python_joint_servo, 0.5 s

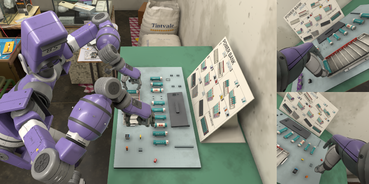R joints 138 60 -73 115 -101 93 -128, 509 -225 161, 0 -1 -100, 100 0 0, 51, tips 15 2 124, 15 92 126, 6 44 75, -10 41 66. L joints 140 45 -93 131 68 -87 86, 469 95 53, 0 1 -100, -100 0 0, 27, tips 15 -16 124, 15 -73 126, 6 -43 74, -10 -40 66. Torso joints 341. Base. Camera 509 -857 911, -1 73 -68, 100 0 -1
right.servo_j([2.400, 1.050, -1.266, 1.999, -1.755, 1.625, -2.230])
right.gripper.move(0.051)
right.move_thumb(0.015, 0.002, 0.124)
right.move_index(0.015, 0.092, 0.126)
right.move_middle(0.006, 0.044, 0.075)
right.move_ring(-0.010, 0.041, 0.066)
left.servo_j([2.436, 0.790, -1.620, 2.278, 1.195, -1.510, 1.498])
left.gripper.move(0.027)
left.move_thumb(0.015, -0.016, 0.124)
left.move_index(0.015, -0.073, 0.126)
left.move_middle(0.006, -0.043, 0.074)
left.move_ring(-0.010, -0.040, 0.066)
torso.move(0.341)
base.move(0.000, 0.000, 0.000)

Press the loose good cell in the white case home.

right.servo_j([2.400, 1.049, -1.267, 1.997, -1.756, 1.625, -2.230])
right.move_thumb(0.015, 0.002, 0.125)
left.servo_j([2.414, 0.794, -1.633, 2.285, 1.164, -1.502, 1.507])
left.gripper.move(0.023)
left.move_thumb(0.015, -0.020, 0.124)
left.move_index(0.015, -0.074, 0.125)
left.move_middle(0.006, -0.043, 0.075)
left.move_ring(-0.010, -0.040, 0.067)
